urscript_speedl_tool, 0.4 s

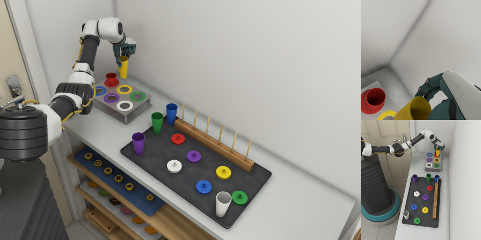R -201 760 1185, 0 100 0, 28 0 96, 38, tips 15 20 124, 24 73 125, 6 73 125, -10 42 56, -22 42 51. Base. Camera 1815, 3 67 74, 100 -5 0

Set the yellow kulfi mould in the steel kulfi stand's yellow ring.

speedl(in_tool([-0.002, -0.007, 0.043, 0.00, 0.00, 0.00]), a=5)
rq_move(194)
set_thumb([0.000, 0.000, 0.000])
set_index([0.000, 0.000, 0.000])
set_middle([0.000, 0.000, 0.000])
set_ring([0.000, 0.000, 0.000])
set_little([0.000, 0.000, 0.000])
set_base([0.000, 0.000, 0.000])
